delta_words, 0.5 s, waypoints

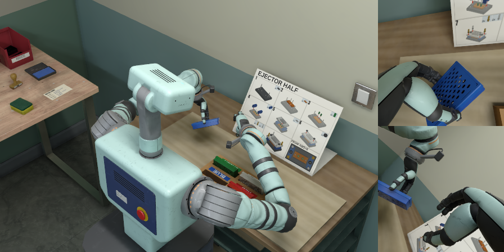R 167 1149 1445, -12 79 60, -5 -61 79, 46, tips 13 10 104, 18 68 106, 3 68 105. L 49 1208 1562, 17 82 -54, -17 -52 -84, 61, tips 13 -4 104, 18 -78 106, 4 -78 105. Base. Camera 1353, -1 62 78, 100 2 0

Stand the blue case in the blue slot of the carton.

R left 24 up 12 away 56 tipaway 6 ccw 10 tipright 6 open 1t500500500i500500500m500500500 L right 50 up 22 near 4 tipnear 11 cw 3 tipright 6 close 15t501479498i500514500m500509499 B501500500
